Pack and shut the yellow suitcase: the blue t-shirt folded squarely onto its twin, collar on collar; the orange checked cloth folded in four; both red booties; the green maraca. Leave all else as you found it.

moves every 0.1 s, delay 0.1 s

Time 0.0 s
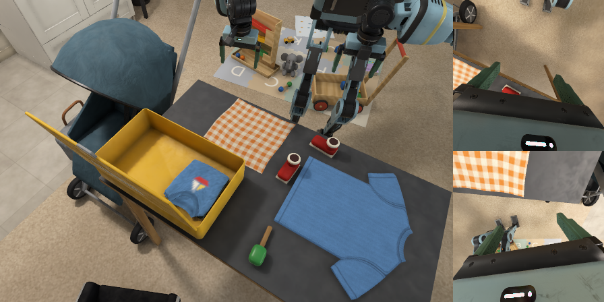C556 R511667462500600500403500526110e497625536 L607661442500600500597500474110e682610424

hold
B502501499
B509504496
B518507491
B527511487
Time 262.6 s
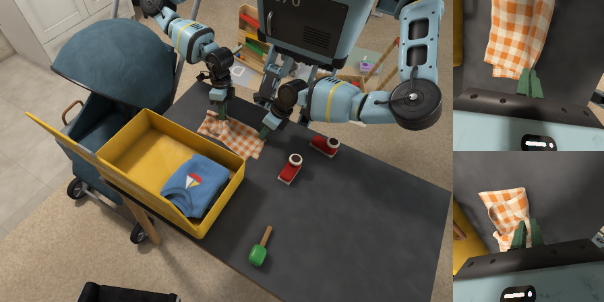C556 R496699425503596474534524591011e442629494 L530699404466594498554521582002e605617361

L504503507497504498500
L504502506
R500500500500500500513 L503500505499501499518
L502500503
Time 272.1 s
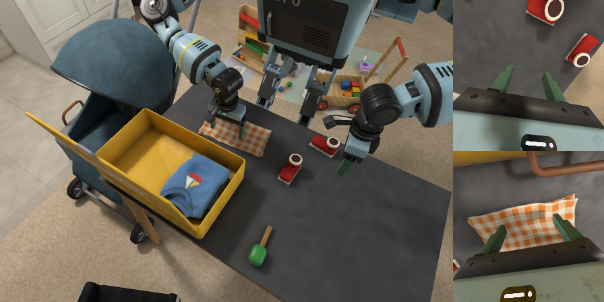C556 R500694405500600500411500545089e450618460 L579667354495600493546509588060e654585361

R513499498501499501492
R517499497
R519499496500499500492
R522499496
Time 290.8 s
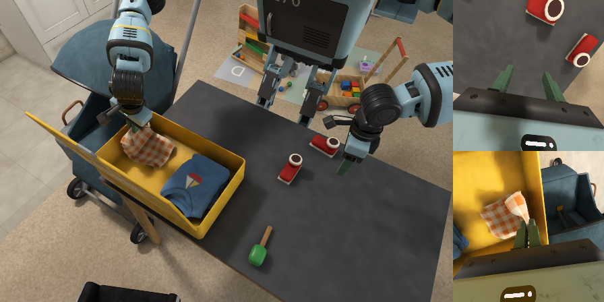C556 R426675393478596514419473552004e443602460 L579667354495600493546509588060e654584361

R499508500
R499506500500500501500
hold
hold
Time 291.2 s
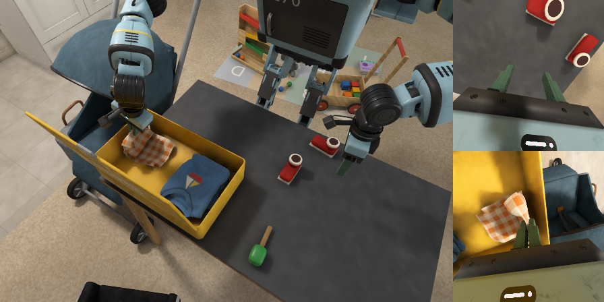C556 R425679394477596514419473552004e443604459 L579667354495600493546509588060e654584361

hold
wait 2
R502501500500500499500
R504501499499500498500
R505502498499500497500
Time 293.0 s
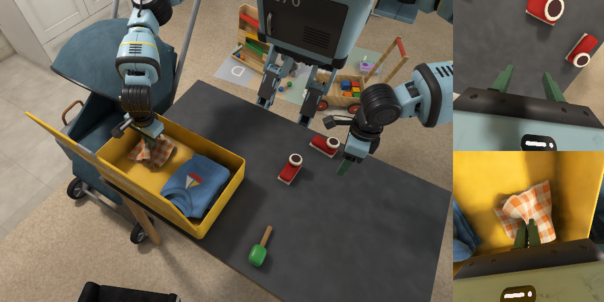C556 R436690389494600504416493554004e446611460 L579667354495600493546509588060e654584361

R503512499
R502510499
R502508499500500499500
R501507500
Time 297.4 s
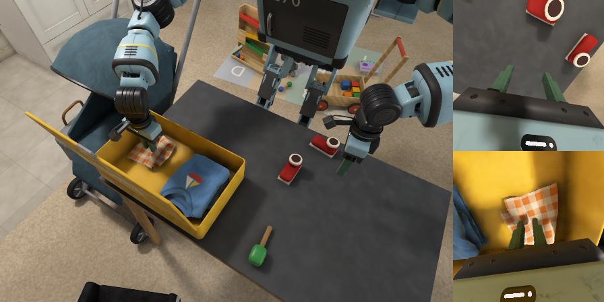C556 R437692386502600499416502554017e447613459 L579667354495600493546509588060e654584361

R500513498
R499511499
R499510499
R500509500
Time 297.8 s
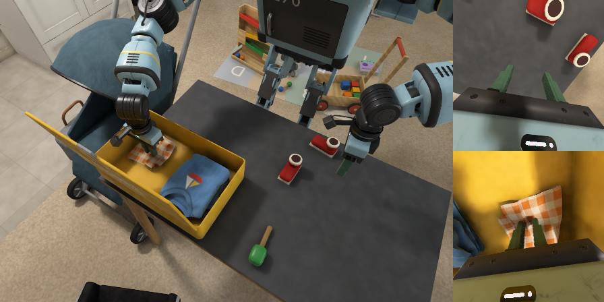C556 R436697386502600499416502554017e450615457 L579667354495600493546509588060e654584361

R500509501
R500504500500500500497
R500502500500500500508
hold
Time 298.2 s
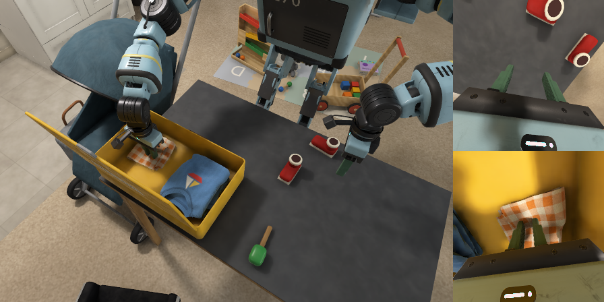C556 R436700386502600499416502554016e451617456 L579667354495600493546509588060e654584361

hold
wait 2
R501502500500500499500
R502502499499500499508
R504502498
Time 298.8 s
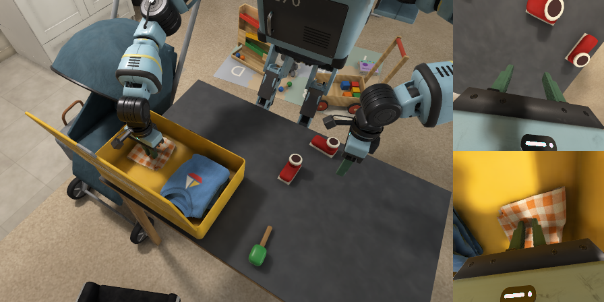C556 R436700385503600498416503554016e451617456 L579667354495600493546509588060e654584361

R505502497500500500509
R505502497
R504502498501500500507
R505502497
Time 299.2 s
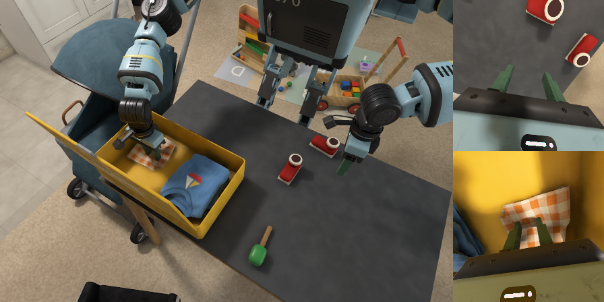C556 R438700384503600498416503554036e452617456 L579667354495600493546509588060e654584361

R504502498500500500507
R505502498
R503502498500500500507
R505502497
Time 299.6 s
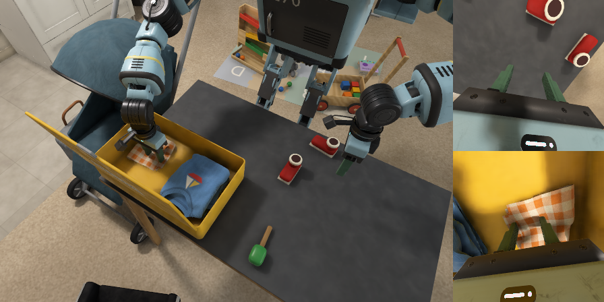C556 R440700383502600498416503554051e453617455 L579667354495600493546509588060e654584361

R504502498500500500507
R505502498e502497497
R503502498500500500507e501497497
R503502498
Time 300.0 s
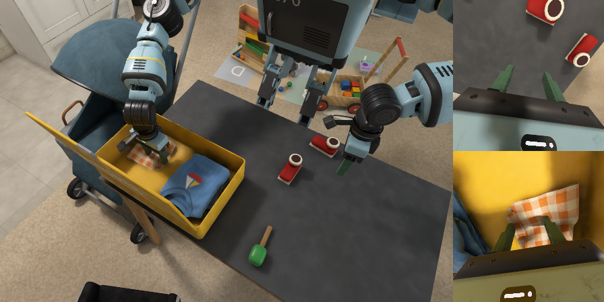C556 R441700382501600499416502554065e453616454 L579667354495600493546509588060e654584361

R501501500
R501499500500499499497
R501496500500498499500
R501493499500498499500
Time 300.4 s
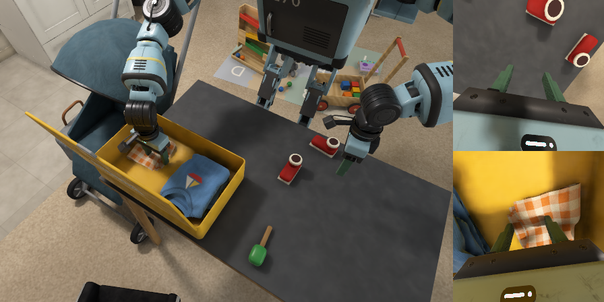C556 R441699382501600499415502553064e453616453 L579667354495600493546509588060e654584361

R500491500500498500500
R500491500500497500500
R499491500500497501500
R500491500500497501500
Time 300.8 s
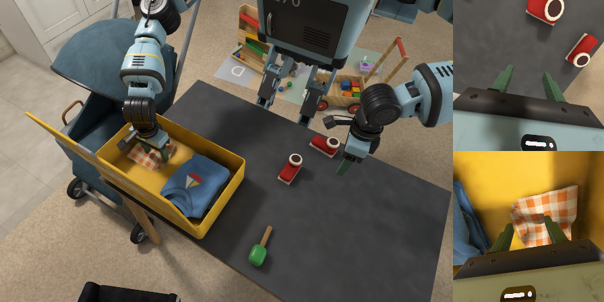C556 R441696382501600499413502550064e452614454 L579667354495600493546509588060e654584361

R500491500501497500497
R501491500501497500500
R500491500500497501500
R500493500500496501500
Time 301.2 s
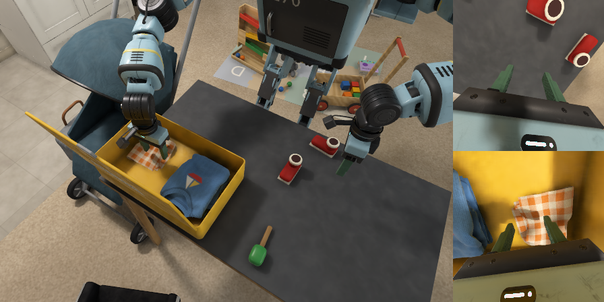C556 R442692382501600500411501546061e450612455 L579667354495600493546509588060e654584361

R500494500500495500496
R500496500501491500500
R499497501501486500496
R499498501500483499500
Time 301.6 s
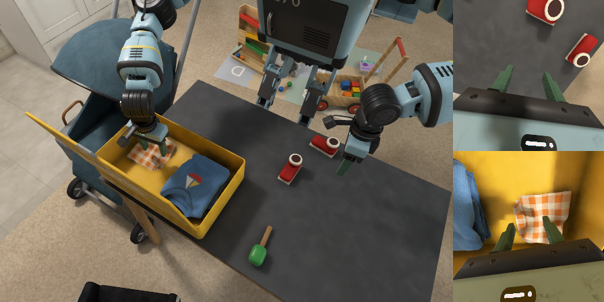C556 R441689382500600500407500536053e449611455 L579667354495600493546509588060e654584361

R498498501500482499495
R498498501501481499500
R497498501501481499496
R496498502500481499500
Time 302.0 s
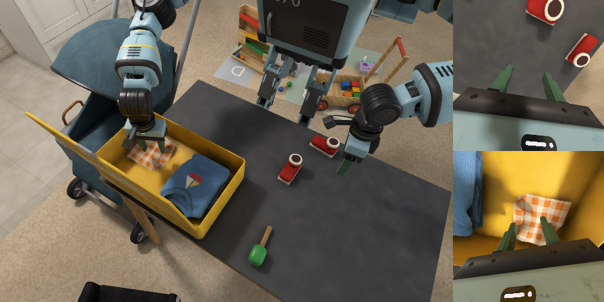C556 R441688383501600501400501508044e449611455 L579667354495600493546509588060e654584361

R495498503500481500496
R494498503500481500500e498495501
R494499503501481499496e499495500
R493498504501482499500
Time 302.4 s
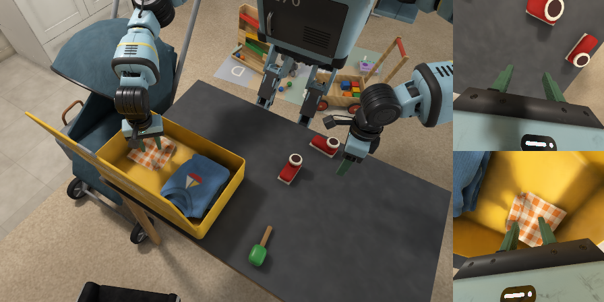C556 R438687384502600501402502479036e448610456 L579667354495600493546509588060e654584361

R494500504501482499496
R493498504500482499500
R493499504500483499497
R493500504500484500500
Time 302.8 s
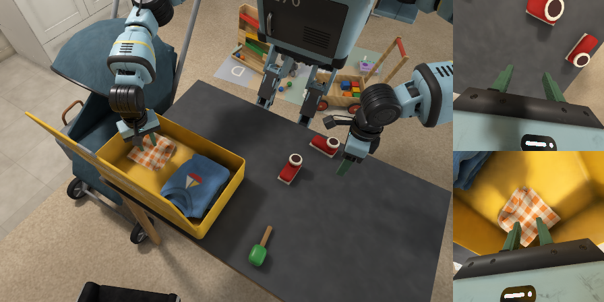C556 R435687386503600502411504454029e447609456 L579667354495600493546509588060e654584361

R493500504500484500496
R493500504501485500500
R493500504501486499500
R494499504500487499500
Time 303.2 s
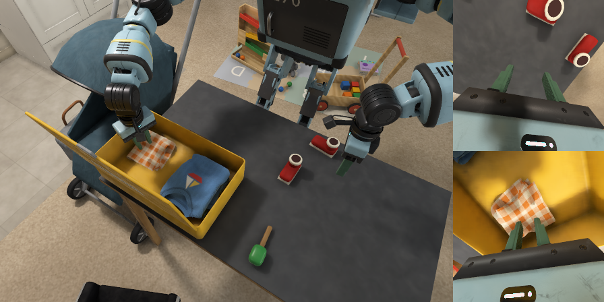C556 R432687387503600504425504434025e447609457 L579667354495600493546509588060e654584361

R494500504500488500495
R494500503500488500500
R494500503500489500500
R494500503500491500500
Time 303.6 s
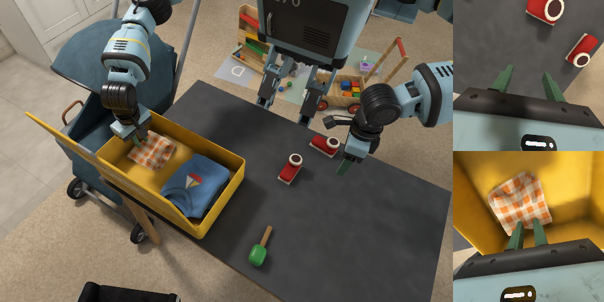C556 R430687389503600504438505421020e446608458 L579667354495600493546509588060e654584361

R495500503500492499500
hold
R499500500500499500500
hold
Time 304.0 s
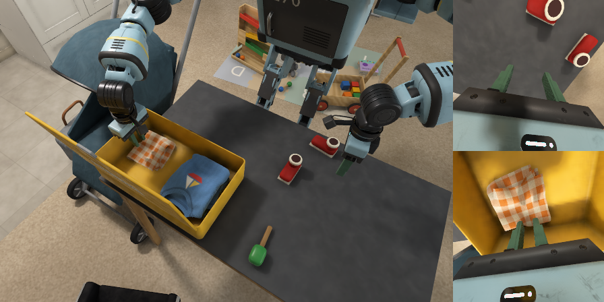C556 R428687390503600504446505416020e445608459 L579667354495600493546509588060e654584361

hold
R500503501501500500500
R499506501501500500497
R499509501501500499500
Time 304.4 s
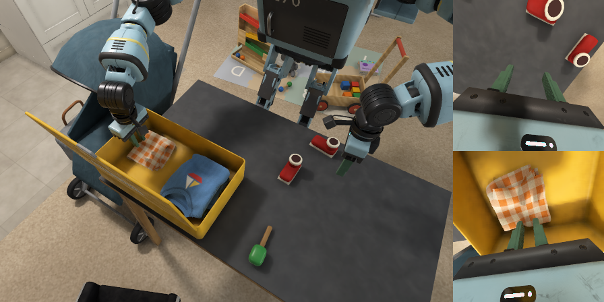C556 R428687390503600505446506416020e446609458 L579667354495600493546509588060e654584361

R498510501501500499500
R498512501
R497512502501500500500
R498513502502500499500
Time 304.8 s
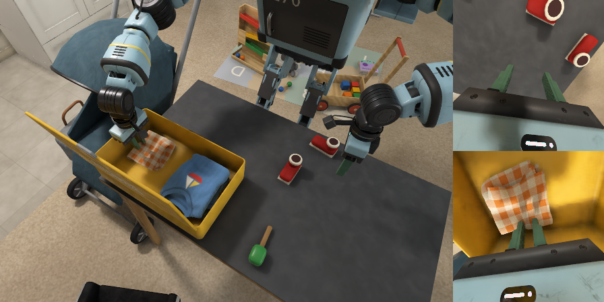C556 R427692391504600506446507416017e449611456 L579667354495600493546509588060e654584361

R498512501502500499500
R498512501
R498511502501500500500
R498509502501500499497
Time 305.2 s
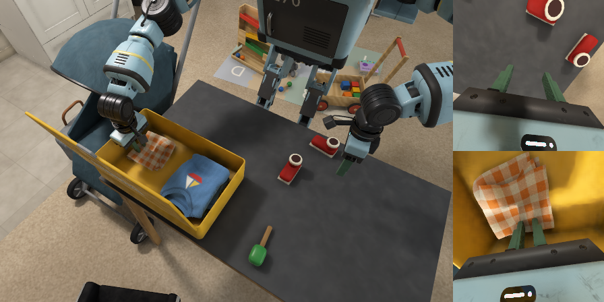C556 R426697391505599508446510416017e453614452 L579667354495600493546509588060e654584361

R498507501501500499509
hold
hold
R500503502500500501500
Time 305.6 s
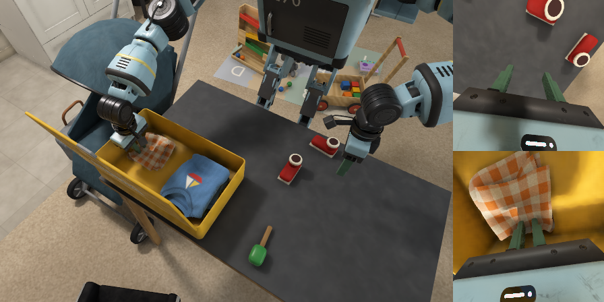C556 R426699392507599509446511416015e458615448 L579667354495600493546509588060e654584361

R501503504500500501508
R502503505
R502503504499500501507
R502503505
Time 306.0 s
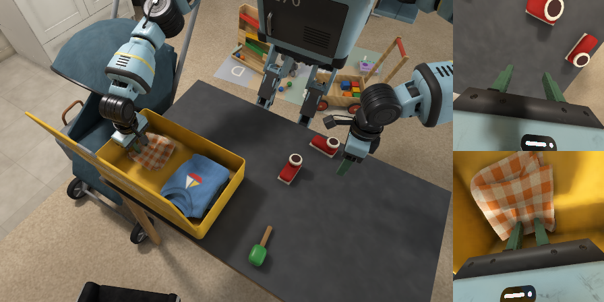C556 R427699393506599509446510416028e454615452 L579667354495600493546509588060e654584361

R502503505500500500508e492498507
R503503505e494497506
R502503505500500500507e495499506
R502503505e496500507
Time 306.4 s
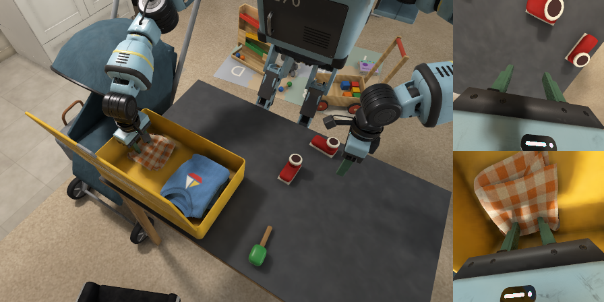C556 R428699394505600508446509416042e450614456 L579667354495600493546509588060e654584361

R503503505500500500508
R503503506
R502503504501500500508
R502503504
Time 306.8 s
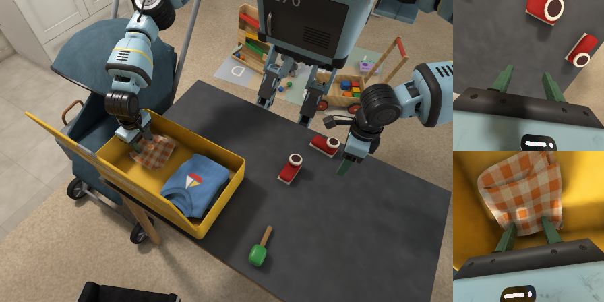C556 R428699396504600506446508416056e447614459 L579667354495600493546509588060e654584361

R501503502
R500499501
R500493500
R500487499
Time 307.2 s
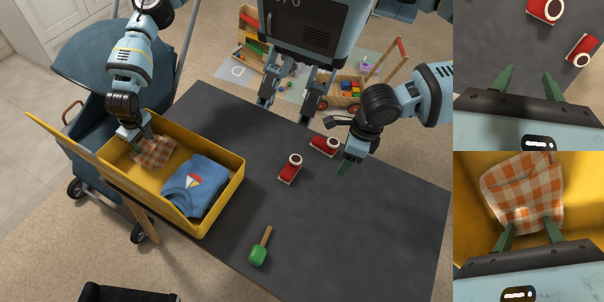C556 R429698396504600507446508416058e447613460 L579667354495600493546509588060e654584361

R500482499
R501480499
R502478498500502500503
R504477497499507501500
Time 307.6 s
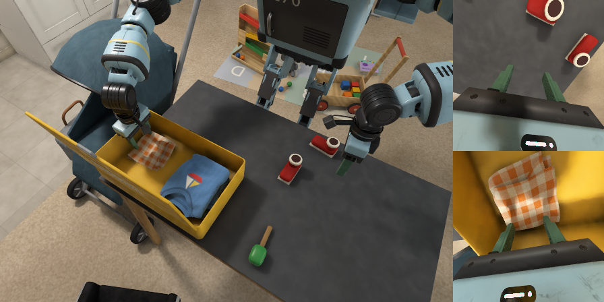C556 R429690395504600507446509416059e444610461 L579667354495600493546509588060e654584361

R507475496498511502500
R511475495497513502500
R514476493497513502503
R515478493498512502500e495487502
